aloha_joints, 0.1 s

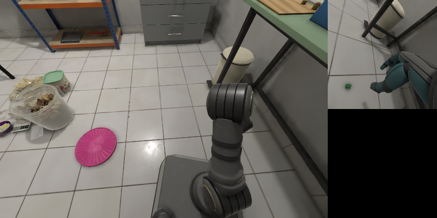R joints -28 34 -52 135 -48 -22 68, 421 -143 307, -1 0 -100, 90 -44 -1, 26, tips 13 12 104, 13 65 105, 5 37 62. Torso joints 15. Base. Head 10 55. Camera 11 171 977, 56 10 -82, 17 -98 0
[-0.490, 0.593, -0.905, 2.353, -0.838, -0.387, 1.184, 0.32, 0.013, 0.012, 0.104, 0.013, 0.065, 0.105, 0.005, 0.037, 0.062, 0.015, 0.000, 0.000, 0.000, 0.176, 0.960]

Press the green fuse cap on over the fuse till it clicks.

[-0.274, 0.868, -0.774, 2.241, -0.785, -0.677, 1.169, 0.32, 0.012, 0.012, 0.104, 0.013, 0.066, 0.105, 0.005, 0.037, 0.063, 0.015, 0.000, 0.000, 0.001, 0.175, 0.960]
